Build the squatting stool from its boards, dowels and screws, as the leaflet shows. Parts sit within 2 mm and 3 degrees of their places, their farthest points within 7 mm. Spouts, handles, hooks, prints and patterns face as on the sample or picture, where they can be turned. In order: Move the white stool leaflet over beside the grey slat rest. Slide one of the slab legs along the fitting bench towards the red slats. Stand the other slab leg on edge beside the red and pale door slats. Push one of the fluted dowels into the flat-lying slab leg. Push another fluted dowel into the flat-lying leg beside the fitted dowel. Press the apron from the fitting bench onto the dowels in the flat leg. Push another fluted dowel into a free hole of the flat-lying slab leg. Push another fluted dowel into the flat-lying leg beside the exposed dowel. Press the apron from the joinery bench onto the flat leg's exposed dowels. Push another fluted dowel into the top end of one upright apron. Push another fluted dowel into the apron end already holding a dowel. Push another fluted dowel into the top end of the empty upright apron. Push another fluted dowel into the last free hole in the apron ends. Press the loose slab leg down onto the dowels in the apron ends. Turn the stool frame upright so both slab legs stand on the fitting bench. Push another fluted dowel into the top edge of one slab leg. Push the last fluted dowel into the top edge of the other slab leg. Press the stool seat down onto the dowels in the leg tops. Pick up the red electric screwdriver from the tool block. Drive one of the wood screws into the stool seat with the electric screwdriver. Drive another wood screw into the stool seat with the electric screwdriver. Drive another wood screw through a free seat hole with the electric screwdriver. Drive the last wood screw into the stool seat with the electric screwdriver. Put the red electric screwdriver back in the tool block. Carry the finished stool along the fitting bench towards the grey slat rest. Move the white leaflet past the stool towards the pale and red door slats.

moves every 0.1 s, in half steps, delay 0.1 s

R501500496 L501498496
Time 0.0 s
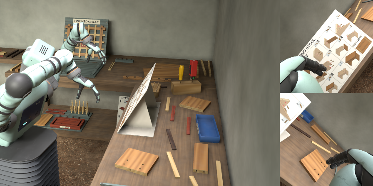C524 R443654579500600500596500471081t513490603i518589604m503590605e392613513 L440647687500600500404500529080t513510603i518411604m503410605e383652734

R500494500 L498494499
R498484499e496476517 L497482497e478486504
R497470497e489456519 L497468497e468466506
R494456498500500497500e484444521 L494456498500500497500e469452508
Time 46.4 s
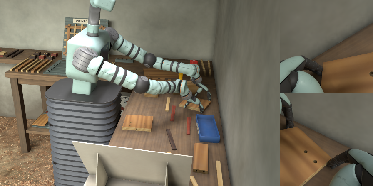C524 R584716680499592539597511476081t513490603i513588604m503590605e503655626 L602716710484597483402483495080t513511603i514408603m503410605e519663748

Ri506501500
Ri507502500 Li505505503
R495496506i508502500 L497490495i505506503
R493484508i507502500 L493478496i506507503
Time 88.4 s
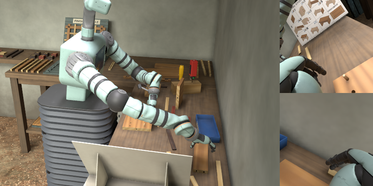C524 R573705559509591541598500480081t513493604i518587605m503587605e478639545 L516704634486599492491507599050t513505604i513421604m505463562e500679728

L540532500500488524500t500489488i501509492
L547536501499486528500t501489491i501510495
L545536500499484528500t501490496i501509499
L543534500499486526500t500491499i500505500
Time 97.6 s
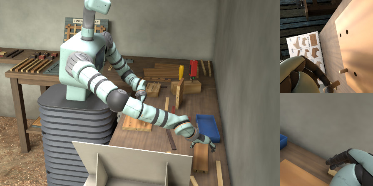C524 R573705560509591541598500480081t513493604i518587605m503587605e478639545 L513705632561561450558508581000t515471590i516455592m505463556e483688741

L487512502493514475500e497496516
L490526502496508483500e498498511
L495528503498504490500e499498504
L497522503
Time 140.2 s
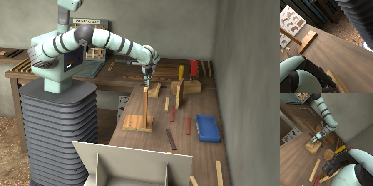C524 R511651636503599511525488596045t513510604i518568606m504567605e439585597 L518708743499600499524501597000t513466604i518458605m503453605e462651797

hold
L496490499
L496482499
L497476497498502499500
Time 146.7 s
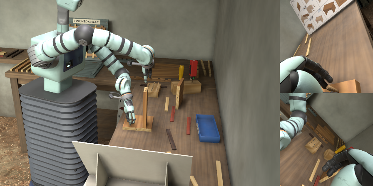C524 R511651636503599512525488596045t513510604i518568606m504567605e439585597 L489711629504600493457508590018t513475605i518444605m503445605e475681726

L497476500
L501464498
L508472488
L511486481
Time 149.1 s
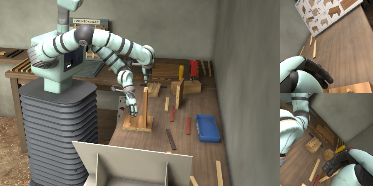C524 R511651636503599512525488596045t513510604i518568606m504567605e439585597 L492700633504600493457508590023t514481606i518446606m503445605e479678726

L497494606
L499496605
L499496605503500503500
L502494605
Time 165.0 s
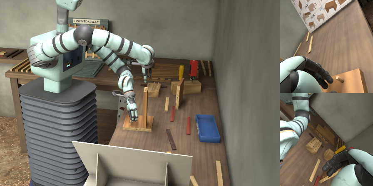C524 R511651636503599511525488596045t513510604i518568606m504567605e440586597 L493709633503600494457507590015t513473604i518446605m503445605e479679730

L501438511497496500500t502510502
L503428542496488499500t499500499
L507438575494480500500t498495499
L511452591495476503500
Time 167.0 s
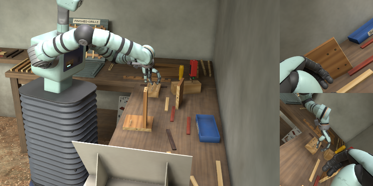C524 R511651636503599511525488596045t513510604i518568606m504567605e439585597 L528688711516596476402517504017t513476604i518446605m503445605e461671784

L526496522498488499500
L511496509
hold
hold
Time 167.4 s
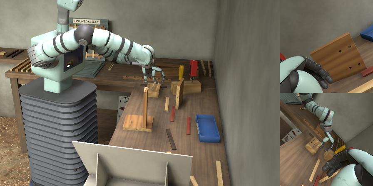C524 R511651636503599511525488596045t513510604i518568606m504567605e439585597 L534688716518596477402517496017t513476604i518446605m503445605e461671784

hold
hold
hold
L497496497
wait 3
B501503503
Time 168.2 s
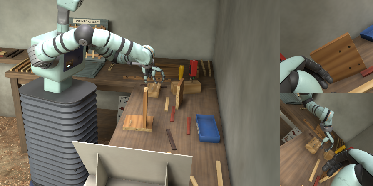C524 R511651636503599511525488596045t513510604i518568606m504567605e439585597 L534688715518596477402518496017t513476604i518446605m503445605e461671784

B504514512
B508528524
L505504510 B512540535
L508506515497498500500 B514549543
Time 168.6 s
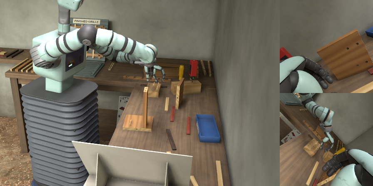C524 R516651644503599513521487597045t513510604i518568606m504567605e447585604 L535687724519596478402518493017t513476604i518446605m503445605e462671792

B515554547
B515554547
B514549543
B511540536
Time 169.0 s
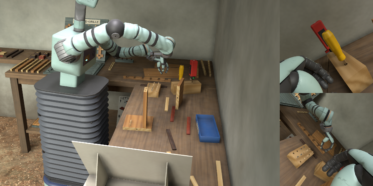C524 R538651684501599512507488599045t513510604i518568606m504567605e473585632 L545689766522595480404518478017t513476604i518446605m503445605e461671820

B508528526
L494492489 B504515514
hold
hold
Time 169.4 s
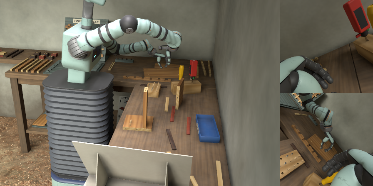C524 R546651707500599511499489599045t513510604i518568606m504568605e486585649 L547688789524595482406518470017t513476604i518446605m503445605e459671836

hold
hold
hold
hold
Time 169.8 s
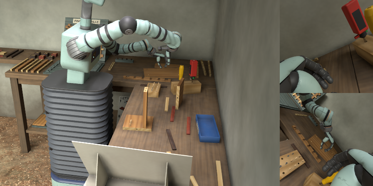C524 R545651705500599512499488599045t513510604i518568606m504568605e486585650 L546688787524595482406518470017t513476604i518446605m503445605e459671836

hold
hold
hold
L497496500t500501500i500499500m500499500
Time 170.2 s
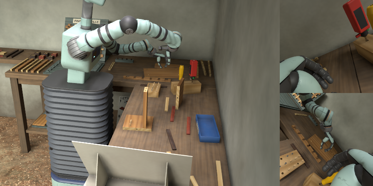C524 R545651706500599512499488599045t513510604i518568606m504568605e486585650 L546688788524595482406518470017t513476604i518446605m503445605e459671836

L501500511500496500500t500507500i500493500m500493500
L503502527497490500500t500513500i500488500m500488500
L508506549496482499500t500517500i500484500m500484500
L512510571494474498500t500518500i500482500m501482500
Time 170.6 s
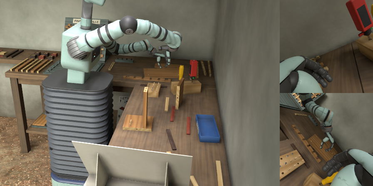C524 R545651706500599512499488599045t513510604i518568606m504568605e486585650 L547689791524595482407517467029t513481604i518440605m503439605e458671836

L513512586493468499500t500519500i500482500m501482500
L514516594493466499500t500516499i500485500m500485500
L517516597493464499500t500510499
L517516597493464499500
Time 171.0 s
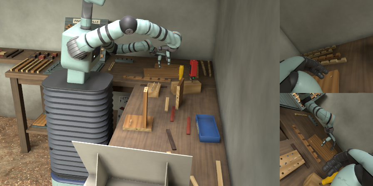C524 R545651706500599512499488599045t513510604i518568606m504568605e486585650 L550692810529594482417515446073t513503605i518417605m504418606e453672838

L515514595491464498500e500500500
L515514595494464498500m500499500e506498500
L517514597494464498500e514500496
L517514597493462499500e522500493
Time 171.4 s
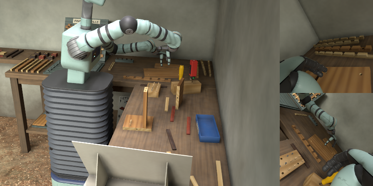C524 R545651706500599512499488599045t513510604i518568606m504568605e486585650 L554696832534593485435512425080t513508604i518414605m503414605e452672838

L518514595493464499500
L518514595494464498500
L515514595494464498500
L515512595493464499500
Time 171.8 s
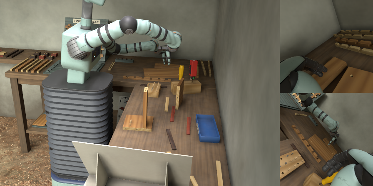C524 R545651706500599512499488599045t513510604i518568606m504568605e486585650 L559701854538592489458506409080t513508604i518414605m503414605e457671837

L516512588493466499500
L514510578494470498500
L510504556498478499500
L504500532500486500500
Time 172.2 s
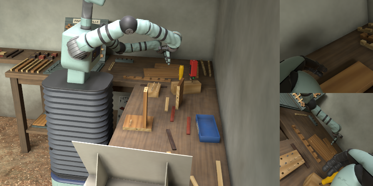C524 R545651706500599512499488599045t513510604i518568606m504568605e486585650 L562704874541591493482500402080t513508604i518414605m503414605e467668835

L501498514
L500494503501498498500
hold
hold
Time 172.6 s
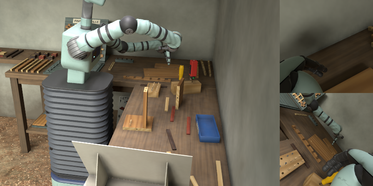C524 R545651706500599512499488599045t513510604i518568606m504568605e486585649 L563705879542591495488500401080t513508604i518414605m503414605e470666834

L497496497
R500496500504502498500
R508494507512506495500 L497496497
R518490513524512491500
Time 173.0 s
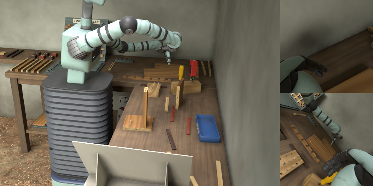C524 R546651707501599514500486599045t513510604i518568606m504568605e486585649 L563705879542591495488500401080t513508604i518414605m503414605e470666834

R532484512536522489500
R546474503544532486500
R560466486549546484500e497548436
R574462458550560485500e490550430
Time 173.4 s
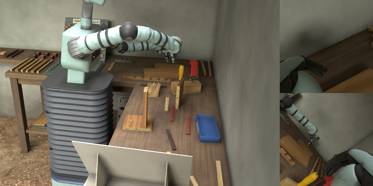C524 R555647709515591540516458589045t513510604i518568606m504568605e486591640 L563705878542591495488500401080t513508604i518414605m503414605e470666834

R580464421546572490500
R577474378540582500500
R561492341532588512500
R537514315523586525500
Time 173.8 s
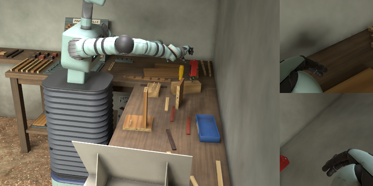C524 R574640689545575548556434550045t513510604i518568606m504568605e482603623 L563705879542591495488500401080t513508604i518414605m503414605e470666834

R501534304512578537500e436550421
R463548311506568548500e430550425
R427550325501552554500e423540433
R398528337492536552500e411520438
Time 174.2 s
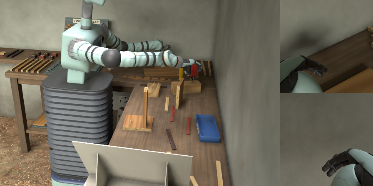C524 R572649647542586529589455503045t513510604i518568606m504568605e468614604 L563705878542591495488500401080t513508604i518414605m503414605e470666834

R375496348482516545500e400498445
R366470367476500537500e401484456
R370458400475490531500e407476470
R385458431476486527500e428474482
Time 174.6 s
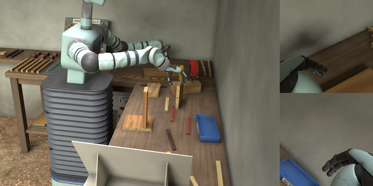C524 R544648616516598513599484498045t513510604i518568606m504568605e446615592 L563705878542591495488500401080t513508604i518414605m503414605e470666834

R408464454480484523500e447476491
R433472471486486517500e464486495
R461482484491492511500e483492498
R484494494
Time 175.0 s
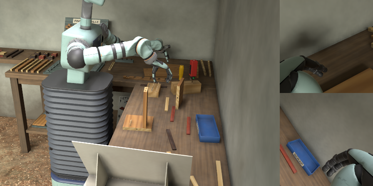C524 R526641606502600501600498509045t513510604i518568606m504568605e432609589 L563705878542591495488500401080t513508604i518414605m503414605e471666834

hold
R497498500
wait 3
R497496500
hold
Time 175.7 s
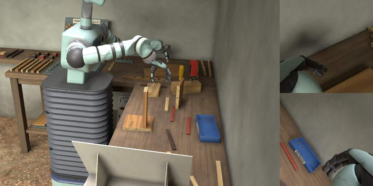C524 R525641606500600500600500510045t513510604i518568606m504568605e431609589 L563705878542591495488500401080t513508604i518414605m503414605e471666834

hold
R497498500 L498508499500502500500
L498522499500504500500
L497538500500506500500
L497550500498508499500
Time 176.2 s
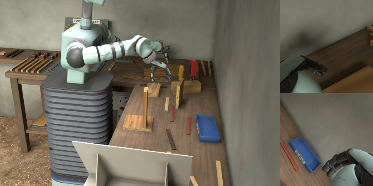C524 R525641606500600500600500510045t513510604i518568606m504568605e431609589 L563708878542591495487500401080t513508604i518414605m503413605e471667833

L498542499
L498526499
L497510500
hold
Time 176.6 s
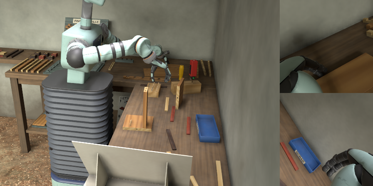C524 R525641606500600500600500510045t513510604i518568606m504568605e431609589 L564717878542590493483500401080t513508604i518414605m503414605e472668831

hold
Lt500495501i500503500m500502500
Lt500493501i500505500m500505500
Li500505500
Lt500495500i500505500m500505500
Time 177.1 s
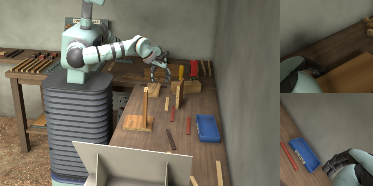C524 R525641606500600500600500510045t513510604i518568606m504568605e431609589 L563718878542590493483500401076t513504605i518417605m504415605e472668831

Lt500497500i500505500m500505500
Lt500497500i500505500m500505500
Lt500496500i500505500m500505500
Lt500501500i500501500m500505500
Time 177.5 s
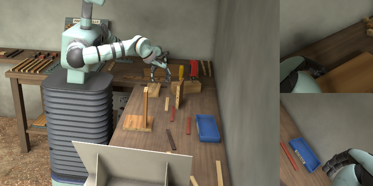C524 R525641606500600500600500510045t513510604i518568606m504568605e431609589 L563718878542590493483500401065t513499605i518423605m504420605e472668831

Lm500505500
Lm500505500
Lm500505500
Lt500496500i500503500m500501500
Lt500487501i499508500m500503500
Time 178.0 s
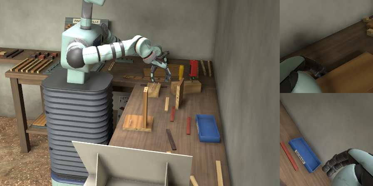C524 R525641606500600500600500510045t513510604i518568606m504568605e431609589 L563717878542590493483500401064t513501605i518424605m504425605e472668831

Lt501479500i499513500m500506500
Lt501478500i499513500
Lt501479499i500514499m500508499
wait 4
L499498502
hold
hold
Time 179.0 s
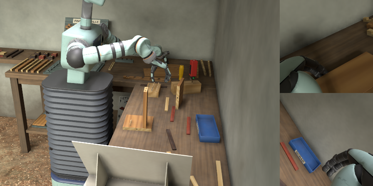C524 R525641606500600500600500510045t513510604i518568606m504568605e431609589 L563718878542590493483500401059t513498605i518427605m504426605e472668831

hold
L498488499
L498476499
L498456499500500500500e495486514
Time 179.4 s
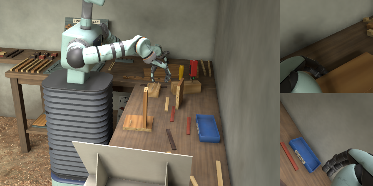C524 R525641606500600500600500510045t513510604i518568606m504568605e431609589 L564716878542590493483500401059t513498605i518427605m504426605e472668831

L497440497502500501500
L496432499
L497434500
R497498500 L500450500
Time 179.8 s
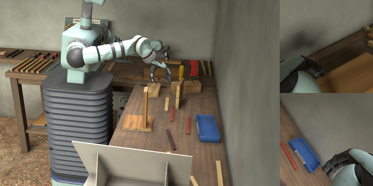C524 R525641606500600500600500510045t513510604i518568606m504568605e431609589 L563704878541591493484500401060t513498605i518427605m504426605e470665835

L498468499
L498482499
hold
L497494500
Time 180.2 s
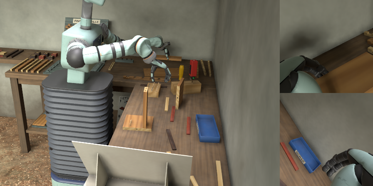C524 R525641606500600500600500510045t513510604i518568606m504568605e431609589 L564699878541591493483500401060t513498605i518427605m504426605e469664836

hold
B499499499
B495493490
B487482473
B479471456
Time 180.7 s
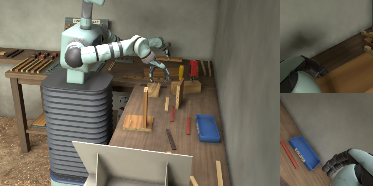C524 R522641603500600499600501508045t513510604i518568606m504568605e428609588 L566700874541591492481499402060t513498605i518427605m504426605e470664834

B473464446
B470461442
B472463445
B478470455
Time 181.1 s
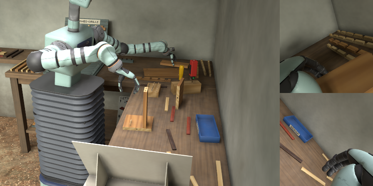C524 R483641571500600500600500491045t513510604i518568606m504568605e392608575 L572698831540591486465501406060t513498605i518427605m504426605e472664812

B486482472
hold
hold
hold
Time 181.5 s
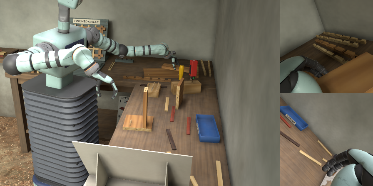C524 R466641561500600500599500484045t513510604i518568606m504568605e372609569 L573698815538591483459500409060t513499605i518427605m504426605e473663798

hold
hold
hold
hold
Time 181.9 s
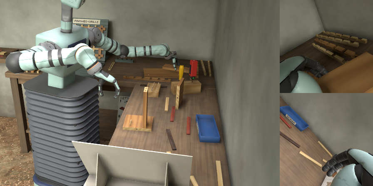C524 R467641562500600500599500484045t513510604i518568606m504568605e372609570 L574699815538591483459500409060t513499605i518427605m504426605e472664799

hold
hold
hold
L492484491501502498500
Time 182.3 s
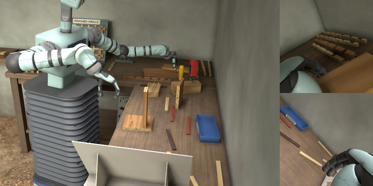C524 R468641562500600500599500484045t513510604i518568606m504568605e372609569 L574699815538591483459500409060t513498605i518427605m504426605e472664798

L484472478504504498500
L476456461507506498500
L472442444510510498500
L468434433511512496500
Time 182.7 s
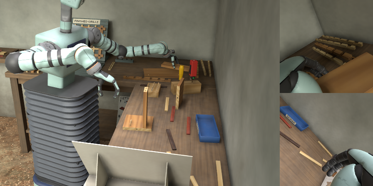C524 R467641562500600500599500484045t513510604i518568606m504568605e372609569 L571692809539591485455505411060t513499605i518427605m504426605e470665800

L465428427511514496500
L465424424513514498500e497502500
L465424424513514498500
L464424426513514498500
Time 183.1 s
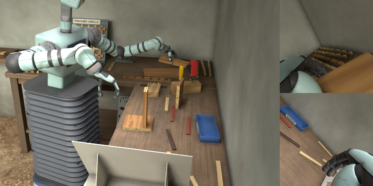C524 R467641562500600500599500484045t513510604i518568606m504568605e372609569 L564677793540591490447515416060t513499605i518427605m504426605e467667801

L464426426511514496500
L464426426511514496500
L465424424513514498500e531496474
L465424424514516496500
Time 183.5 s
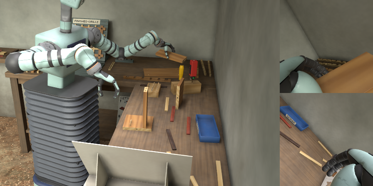C524 R467641562500600500599500484045t513510604i518568606m504568605e372609569 L556661777542591495439524424060t513499605i518427605m504426605e470668797

L464428426514516496500
L462432422514516496500
L460436418517518496500
L459444414520520496500e538502429
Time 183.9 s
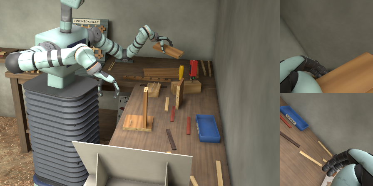C524 R467641562500600500599500484045t513510604i518568606m504568605e372609569 L548647760545589500432534435060t513499605i518427605m504426605e478668787

L457454409521524494500e532502427
L455464408524526494500e525506426
L454472407525526493500e514512420
L456482411525526493500e505516425
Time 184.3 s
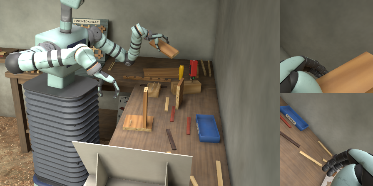C524 R467641562500600500599500484045t513510604i518568606m504568605e372609569 L539638740549587507424547456060t513499605i518427605m504426605e485669771

L457492415525528493500e498516435
L459496416524528494500e496516444
L459498419525528495500e493512447
L459498419525528493500e491510450
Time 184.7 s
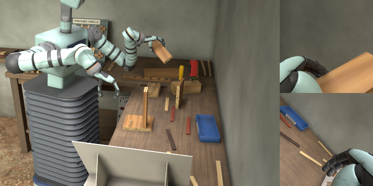C524 R467641562500600500599500484045t513510604i518568606m504568605e372609569 L531636721556582513420558482060t513499605i518427605m504426605e485673756

L459498419525526493500e490508451
L459498422525526493500e490506451
L459498422524528494500e490504454
L459498422524528494500e497496460
